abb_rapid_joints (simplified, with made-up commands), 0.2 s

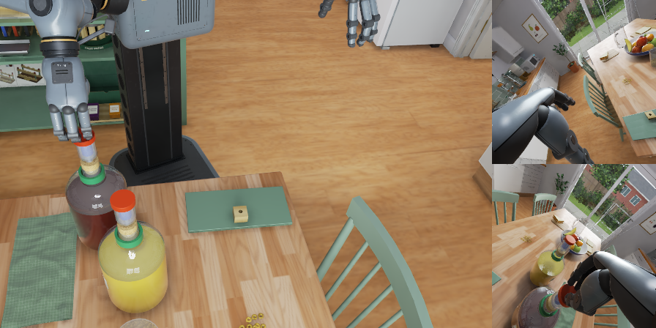R joints 72 110 -56 130 83 -72 62, 518 -349 343, -1 0 -100, 96 -29 -1, 13, tips 17 32 123, 25 62 125, 6 62 124, -14 63 121. L joints 93 76 -51 89 -95 93 -146, 565 198 473, 0 0 -100, -100 0 0, 96, tips 17 13 122, 29 -106 123, 6 -107 125, -18 -107 121. Torso joints 587. Camera 1181 -431 939, -55 39 -73, 49 87 9
T_ROB_R: MoveAbsJ [71.6,110.2,-55.9,130.4,82.8,-71.6,62.2], v10, fine, tool0;
T_ROB_R: g_MoveTo 13.3;
T_ROB_R: Set_thumb [16.9,32.4,123.2];
T_ROB_R: Set_index [24.9,62.2,124.6];
T_ROB_R: Set_middle [5.6,62.2,124.4];
T_ROB_R: Set_ring [-14.0,63.1,121.1];
T_ROB_L: MoveAbsJ [93.5,76.1,-50.5,88.8,-94.9,92.6,-145.7], v10, fine, tool0;
T_ROB_L: g_MoveTo 96.0;
T_ROB_L: Set_thumb [16.8,12.6,122.0];
T_ROB_L: Set_index [29.1,-106.0,123.5];
T_ROB_L: Set_middle [5.6,-106.9,124.6];
T_ROB_L: Set_ring [-18.0,-107.0,121.0];
Set_torso [587.4];

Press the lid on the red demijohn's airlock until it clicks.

T_ROB_R: MoveAbsJ [71.8,110.2,-55.7,130.2,83.0,-71.9,62.0], v20, fine, tool0;
T_ROB_R: g_MoveTo 15.6;
T_ROB_R: Set_thumb [16.9,30.4,123.2];
T_ROB_R: Set_index [24.7,62.7,124.7];
T_ROB_R: Set_middle [5.6,63.2,124.4];
T_ROB_R: Set_ring [-14.4,63.1,121.1];
T_ROB_L: MoveAbsJ [93.5,76.1,-50.6,88.8,-94.9,92.6,-145.7], v10, fine, tool0;
